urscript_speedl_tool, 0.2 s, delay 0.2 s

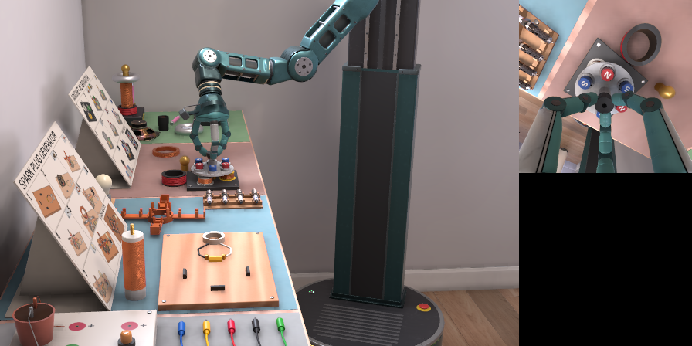R -124 584 1937, 0 100 0, -22 0 97, 23, tips 0 -22 151, 16 9 151, -16 9 151. Base. Camera 1470, 0 31 95, 100 -1 0

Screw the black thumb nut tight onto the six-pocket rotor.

speedl(in_tool([0.000, 0.000, 0.000, -0.02, 0.02, 2.02]), a=5)
rq_move(241)
set_thumb([0.000, -0.012, 0.008])
set_index([0.012, 0.007, 0.012])
set_middle([-0.013, 0.005, 0.013])
set_base([0.000, 0.000, 0.00])
